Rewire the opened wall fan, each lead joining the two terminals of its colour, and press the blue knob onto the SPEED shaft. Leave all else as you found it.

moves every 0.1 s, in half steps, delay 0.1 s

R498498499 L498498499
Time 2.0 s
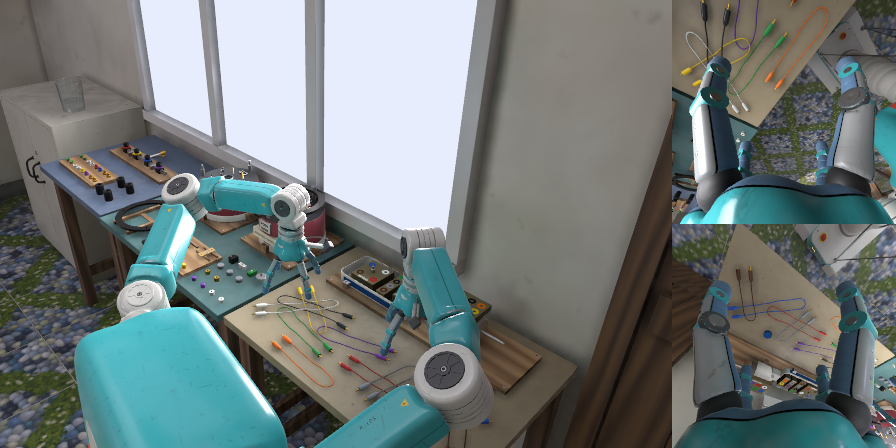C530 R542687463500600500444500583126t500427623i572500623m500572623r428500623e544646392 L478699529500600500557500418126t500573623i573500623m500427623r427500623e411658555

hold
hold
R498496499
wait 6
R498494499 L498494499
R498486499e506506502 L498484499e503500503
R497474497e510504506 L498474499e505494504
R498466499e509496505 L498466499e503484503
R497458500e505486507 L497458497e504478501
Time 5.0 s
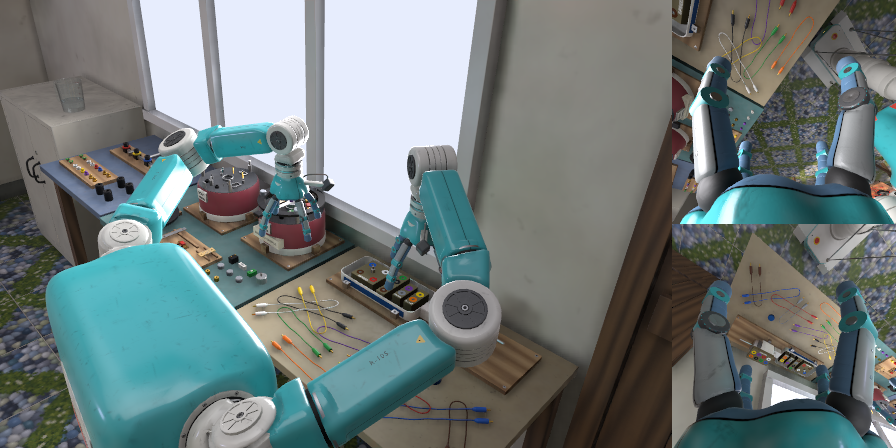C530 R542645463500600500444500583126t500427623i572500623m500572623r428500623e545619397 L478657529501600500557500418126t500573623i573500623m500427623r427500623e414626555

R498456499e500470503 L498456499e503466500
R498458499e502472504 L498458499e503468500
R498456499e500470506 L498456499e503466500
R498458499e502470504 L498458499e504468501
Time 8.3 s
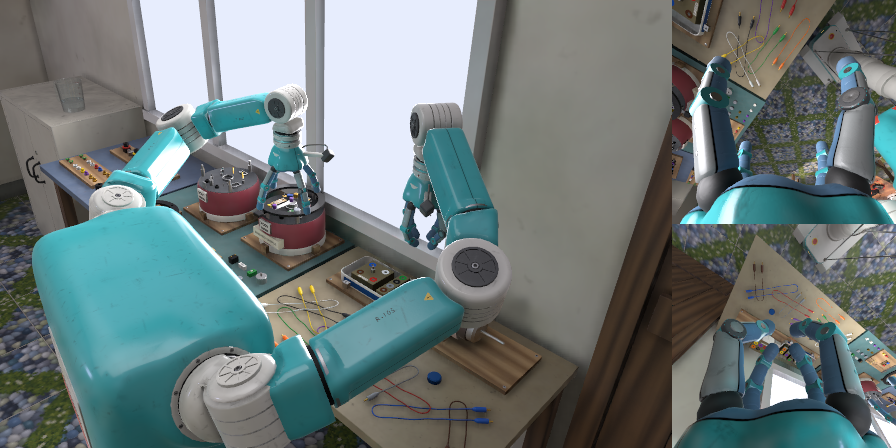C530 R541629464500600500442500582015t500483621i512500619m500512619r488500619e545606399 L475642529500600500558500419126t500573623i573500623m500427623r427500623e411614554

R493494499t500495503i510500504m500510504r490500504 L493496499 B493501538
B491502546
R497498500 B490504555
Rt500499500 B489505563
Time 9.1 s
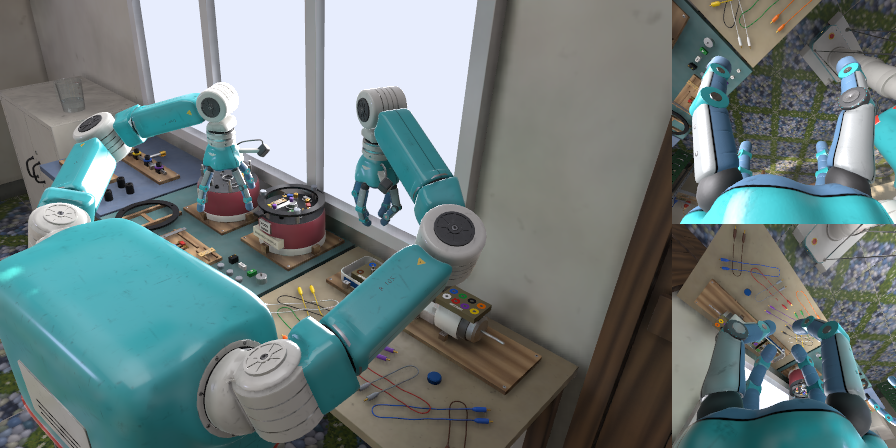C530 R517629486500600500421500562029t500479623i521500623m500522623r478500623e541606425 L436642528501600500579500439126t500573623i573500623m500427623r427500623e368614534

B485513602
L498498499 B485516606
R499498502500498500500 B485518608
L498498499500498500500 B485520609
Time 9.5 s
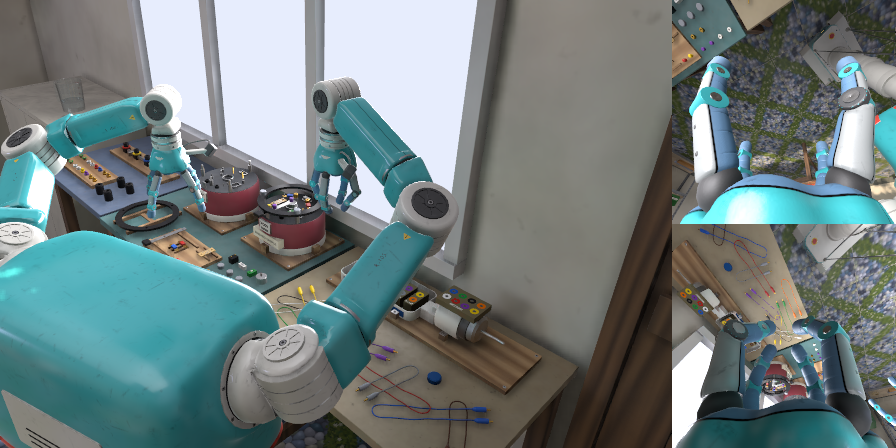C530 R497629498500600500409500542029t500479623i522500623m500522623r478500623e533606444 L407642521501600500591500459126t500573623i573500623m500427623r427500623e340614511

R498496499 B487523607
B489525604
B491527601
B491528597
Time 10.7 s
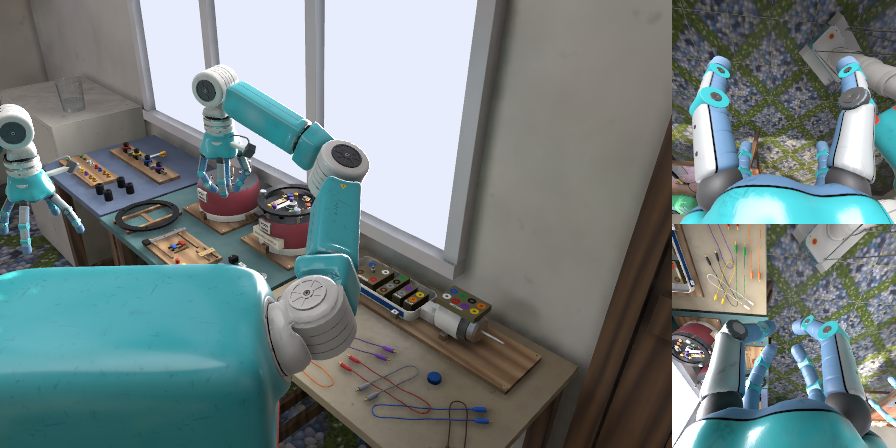C530 R445629513500600500400500493029t500479623i522500623m500522623r478500623e503606482 L355642490500600500600500508126t500573623i573500623m500427623r427500623e301614449

B509543497
B519544478
R503502508 B529543472
L505500510 B538542468
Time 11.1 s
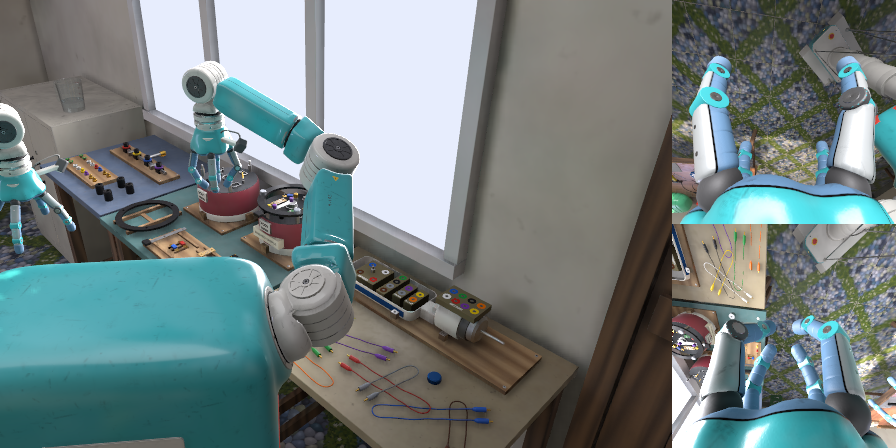C530 R440629520500600500401500490029t500479623i522500623m500522623r478500623e499606493 L351642495500600501599500511126t500573623i573500623m500427623r427500623e299614452

B546541464
B553539461
R501496496 B559537460
B564535459
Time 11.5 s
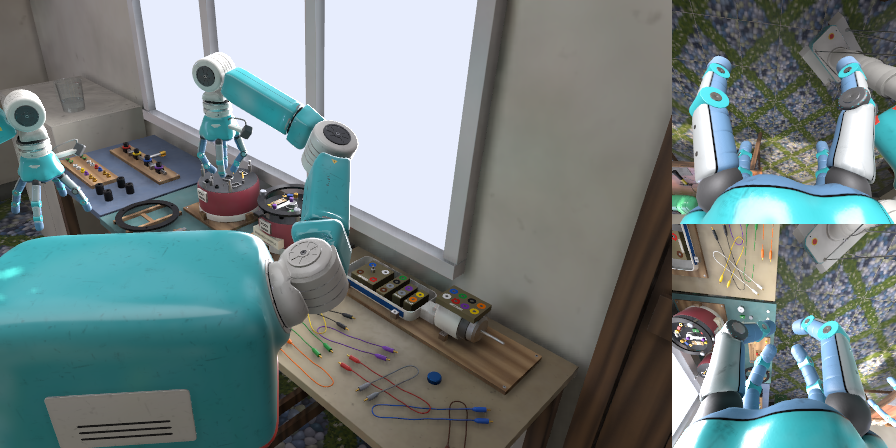C530 R441629542500600500400500492029t500479623i522500623m500522623r478500623e499606513 L351642519500600501600500509126t500573623i573500623m500427623r427500623e298614478

B568533458
B570531457
B569529458
B566527459
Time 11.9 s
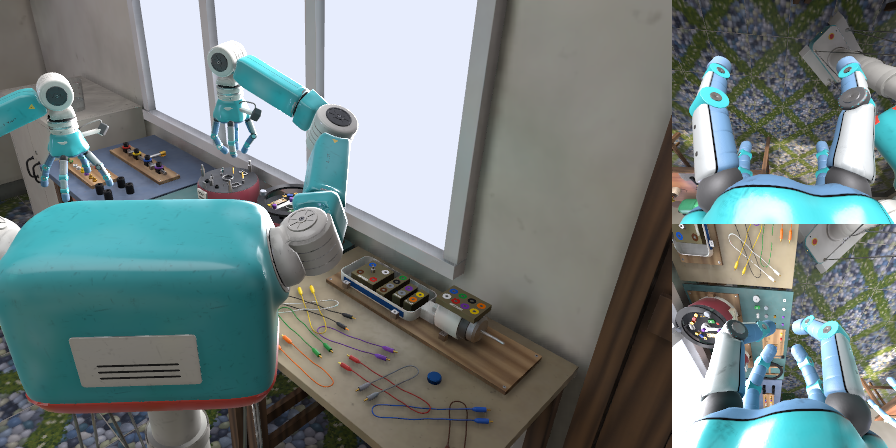C530 R443629571500600500400500496029t500479623i522500623m500522623r478500623e501606539 L353642551500600500600500505126t500573623i573500623m500427623r427500623e297614511

B563525460
B558524461
R501496496 L501496496 B552522462
B544521464
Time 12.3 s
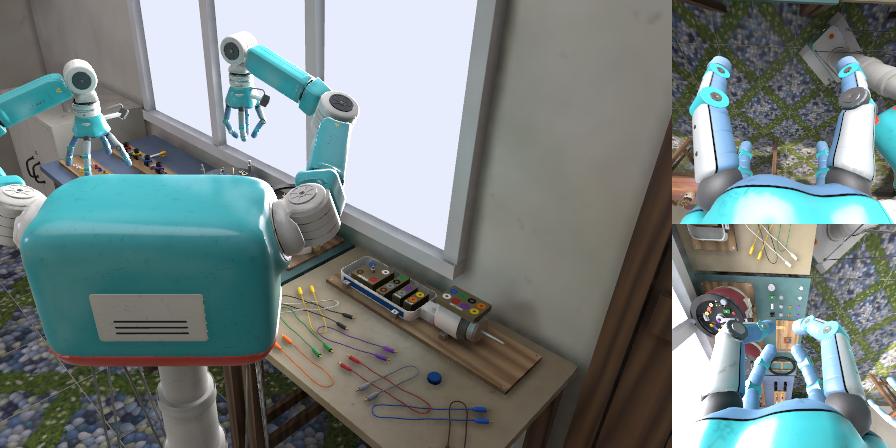C530 R446629594500600500400500500029t500479623i522500623m500522623r478500623e502606560 L355642578500600500600500501126t500573623i573500623m500427623r427500623e298614540

B535520466
B526520468
B515519470
hold
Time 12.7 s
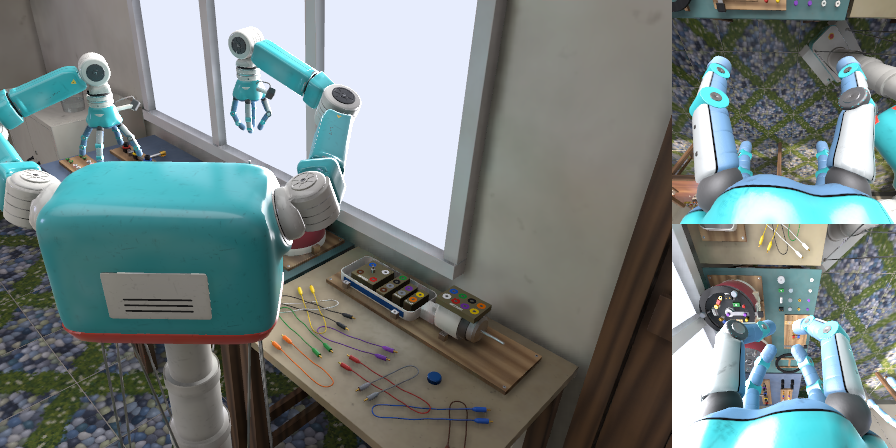C530 R449629604500600499400500503029t500479623i522500623m500522623r478500623e504606569 L358642591501600500600499498126t500573623i573500623m500427623r427500623e300614554

hold
hold
R496498499
L497500500
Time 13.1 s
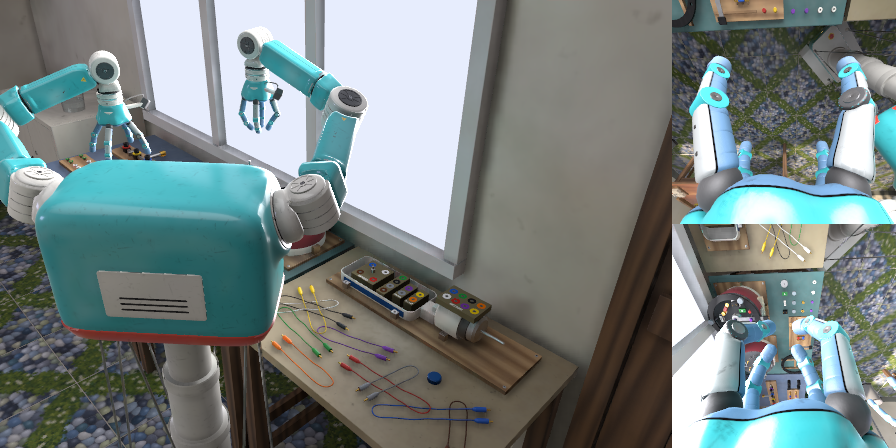C530 R453629603500600500400500506029t500479623i522500623m500522623r478500623e507606566 L361642592500600501600500495126t500573623i573500623m500427623r427500623e302614559

hold
hold
L500496494
hold
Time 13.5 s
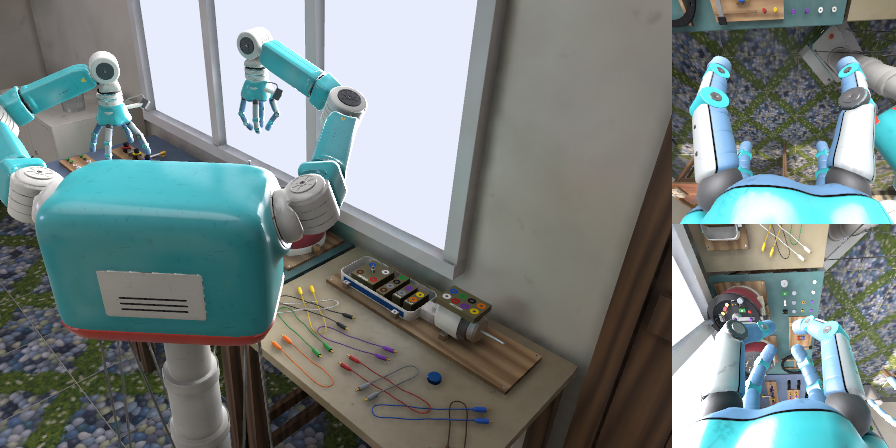C530 R453629603500600500400500506029t500479623i522500623m500522623r478500623e506606566 L361642592500600500600500495126t500573623i573500623m500427623r427500623e302614559

hold
R505492491 B500500500
R511492481498500499500e518488492
R523524461495500496500e543488484
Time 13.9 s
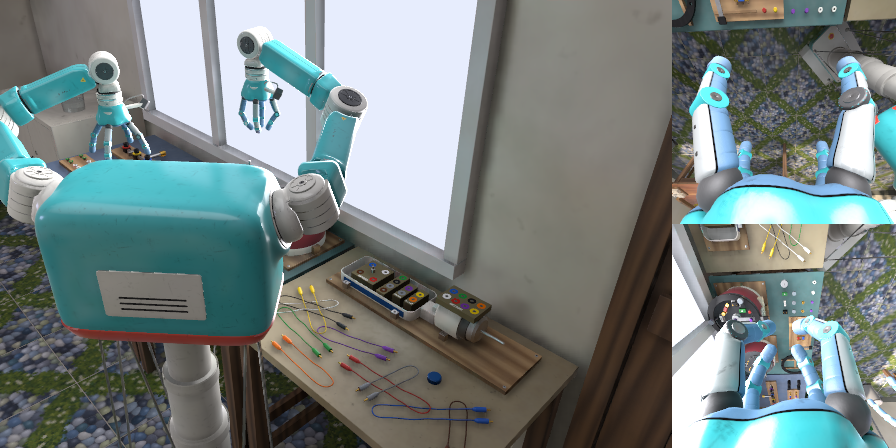C530 R454628601501600499400501506029t500479623i522500623m500522623r478500623e508605565 L361642592500600500600500495126t500573623i573500623m500427623r427500623e302614558

R536562446492502493500e565490477
R542588439488502492500e569490472
R542594439485502490500e555504479
R541598438484502488500e549528487
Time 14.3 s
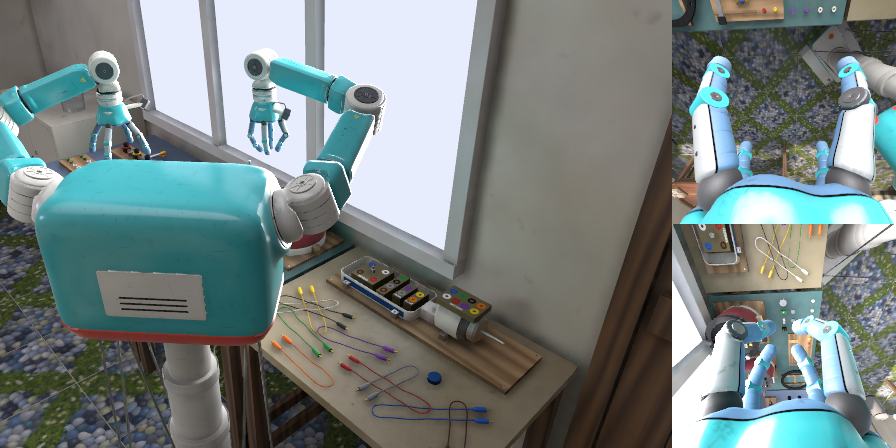C530 R462645589507599492401507507029t500479623i522500623m500522623r478500623e521604560 L361642592500600500600500495126t500573623i573500623m500427623r427500623e302614559

R540598439484502488500e541542493
R541596440484502488500e534544495
R541598440482504487500
R538596441482504487500
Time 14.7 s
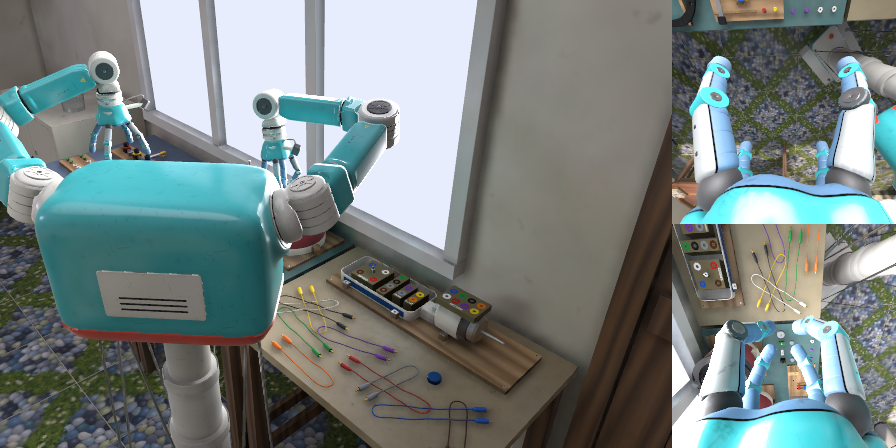C530 R471667576515597479402517508029t500479623i522500623m500522623r478500623e529613559 L361642592500600500600500495126t500573623i573500623m500427623r427500623e302614559

R538596441482502487500
R540598439483502486500
R541598440482502484500
R538598441482502484500
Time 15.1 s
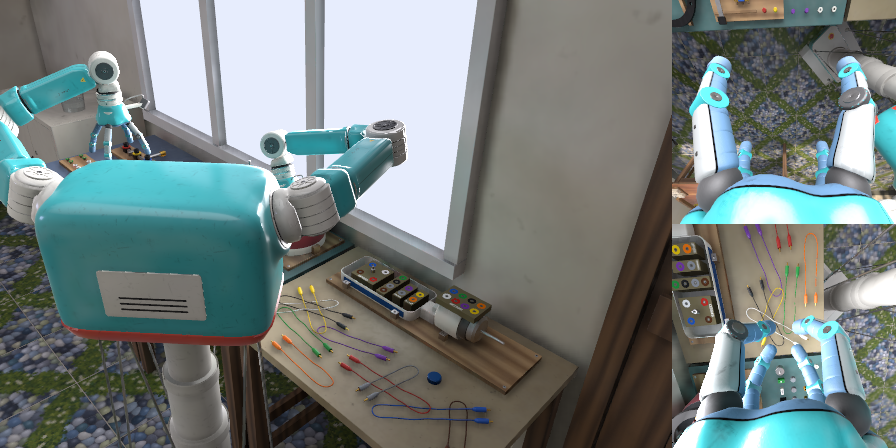C530 R480688563525591466404528506029t500479623i522500623m500522623r478500623e533625558 L361642592500600500600500495126t500573623i573500623m500427623r427500623e302614559

R538598441483502486500e510554495
R538598441485502487500
R541596440485502487500
R540598439485502487500
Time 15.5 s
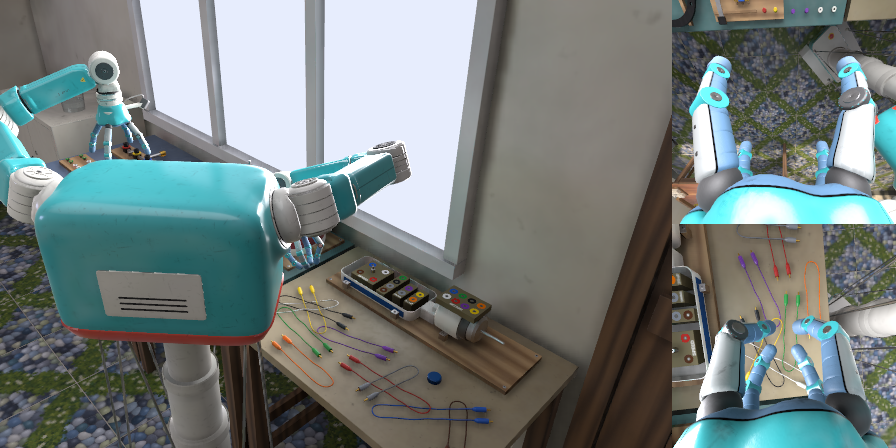C530 R488710551533583455408539504029t500479623i522500623m500522623r478500623e535638557 L361642592500600500600500495126t500573623i573500623m500427623r427500623e302614559

R538598441485502487500
R537600445486502488500
R535602448488502490500
R528600458489502491500
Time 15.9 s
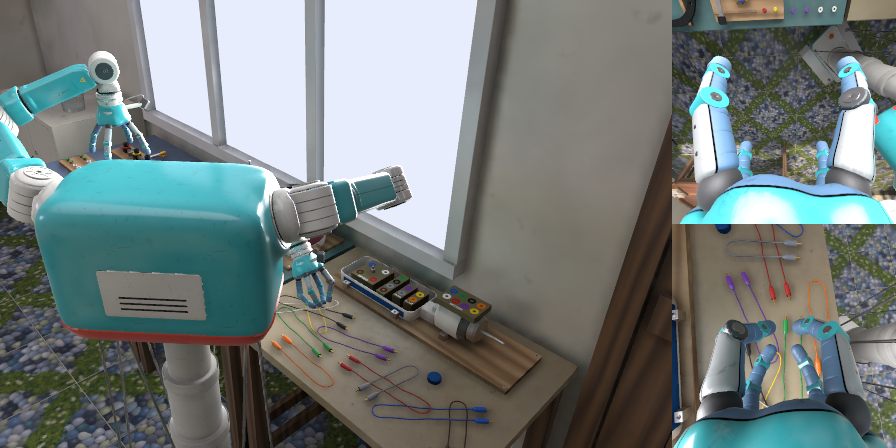C530 R497732538539574446412547500029t500479623i522500623m500522623r478500623e535653553 L361642592500600500600500495126t500573623i573500623m500427623r427500623e302614559

R519592469492502493500
R510568482495500496500
R504544493
R501520498
